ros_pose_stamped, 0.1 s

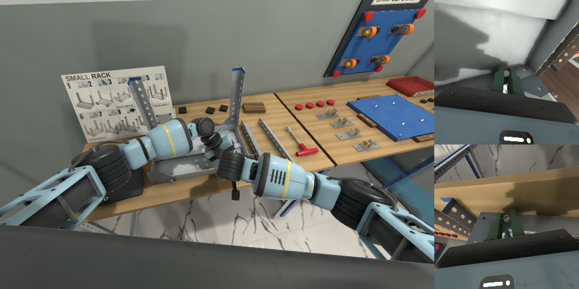R 492 -36 22, 48 -12 -87, -29 91 -29, 18. L 523 -26 23, -17 -58 -80, 24 -81 54, 12. Base. Head 5 49. Camera 142 7 576, 66 5 -75, 8 -100 0
right_pose: {position: {x: 0.4915, y: -0.0359, z: 0.0224}, orientation: {x: -0.177, y: 0.949, z: -0.109, w: 0.235}}
right_gripper: {position: 0.0180}
left_pose: {position: {x: 0.5229, y: -0.0262, z: 0.0226}, orientation: {x: 0.944, y: 0.090, z: -0.116, w: 0.296}}
left_gripper: {position: 0.0118}
base: {forward: 0.0000, left: 0.0000, turn_left: 0.000}
head: {pan: 0.081, tilt: 0.850}

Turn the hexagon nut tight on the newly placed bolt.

right_pose: {position: {x: 0.4920, y: -0.0356, z: 0.0244}, orientation: {x: -0.198, y: 0.923, z: -0.220, w: 0.247}}
left_pose: {position: {x: 0.5194, y: -0.0284, z: 0.0218}, orientation: {x: 0.943, y: 0.087, z: -0.120, w: 0.296}}
left_gripper: {position: 0.0024}
base: {forward: 0.0000, left: 0.0001, turn_left: 0.000}
head: {pan: 0.082, tilt: 0.850}
